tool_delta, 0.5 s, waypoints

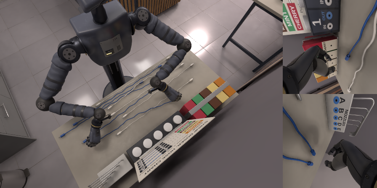R -357 996 76, -74 59 -34, 45 6 -89, 12, tips 15 28 124, 15 66 126, 6 44 74, -10 40 66, -21 39 60. L 246 989 397, 73 60 32, -36 -6 93, 12, tips 15 -27 125, 15 -66 125, 6 -44 74, -10 -40 66, -21 -39 60. Base. Camera 1937, -2 92 38, 100 2 0

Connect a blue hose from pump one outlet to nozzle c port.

R559503542499500499501t500499501i500501500m500500500r500500501l500500500 L565493546501498500500t500500500i500500500m500500500r500500499l500500499 B500500500
